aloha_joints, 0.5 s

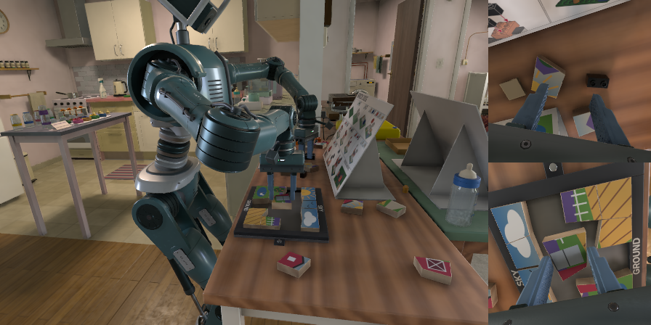R joints 67 53 -86 131 -110 88 -10, 317 -177 77, 0 0 -100, -100 4 0, 45. L joints 97 45 -119 111 -94 66 33, 410 194 65, 0 0 -100, -54 -84 0, 54. Torso joints 404. Base. Camera 319 -878 405, -13 94 -32, 99 13 -5
[1.693, 0.781, -2.080, 1.941, -1.641, 1.145, 0.582, 0.49, 1.174, 0.931, -1.508, 2.290, -1.916, 1.537, -0.177, 0.40, 0.404, 0.000, 0.000, 0.000]

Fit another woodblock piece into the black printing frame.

[1.700, 0.827, -2.130, 1.881, -1.629, 1.103, 0.390, 0.49, 1.129, 0.949, -1.517, 2.342, -1.962, 1.531, 0.008, 0.38, 0.400, 0.000, 0.000, 0.000]
